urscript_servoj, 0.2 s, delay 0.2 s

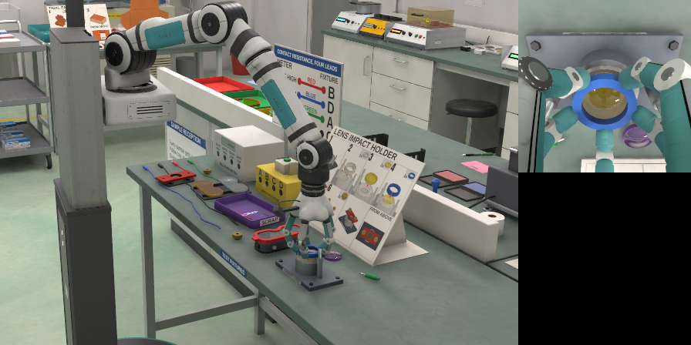R joints 58 65 75 0 39 -101, 391 -529 72, 0 0 -100, 73 68 0, 51, tips 0 -34 146, 32 -11 146, 20 27 147, -19 27 147, -32 -10 146. Torso joints 855. Base. Camera -374 -2093 861, 35 88 -32, 93 -36 2
servoj([1.0133, 1.1425, 1.3140, 0.0035, 0.6880, -1.7684])
rq_move(172)
set_thumb([0.000, -0.034, 0.146])
set_index([0.032, -0.011, 0.146])
set_middle([0.020, 0.027, 0.147])
set_ring([-0.019, 0.027, 0.147])
set_little([-0.032, -0.010, 0.146])
set_torso([0.855])
set_base([0.000, 0.000, 0.0000])

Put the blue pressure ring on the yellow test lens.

servoj([1.0185, 1.1422, 1.3231, 0.0045, 0.6802, -1.7746])
rq_move(196)
set_thumb([0.000, -0.025, 0.143])
set_index([0.020, -0.005, 0.142])
set_middle([0.014, 0.016, 0.142])
set_ring([-0.011, 0.018, 0.143])
set_little([-0.019, -0.008, 0.141])
